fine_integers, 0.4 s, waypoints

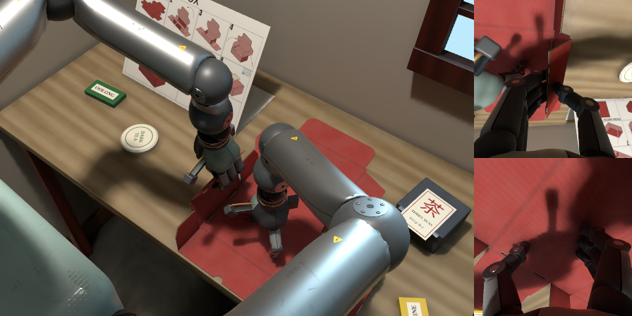R 532 -34 20, 1 1 -100, 61 79 1, 78, tips 0 -48 145, 23 49 147, 0 48 146, -23 46 146. L 521 98 142, 14 9 -99, -4 100 9, 0, tips 0 8 144, 23 -8 147, 0 -9 147, -23 -11 148. Base. Camera 66 -349 990, 47 41 -78, 65 -76 -1
53177,-3438,1976,10129,29697,161,7816,0,-4794,14485,2303,4887,14655,0,4793,14644,-2303,4625,14635,52147,9836,14249,-502,29972,1392,0,0,771,14407,2303,-788,14675,0,-925,14716,-2303,-1055,14771,0,0,0

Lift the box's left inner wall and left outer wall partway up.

53046,-3423,418,10088,29625,383,6093,0,-4329,14592,2303,5286,14750,0,4293,14644,-2303,4625,14641,51898,16566,13224,-516,29921,-1871,421,0,1211,14431,2303,-1079,14610,0,-1161,14669,-2303,-1247,14631,3,3,-11
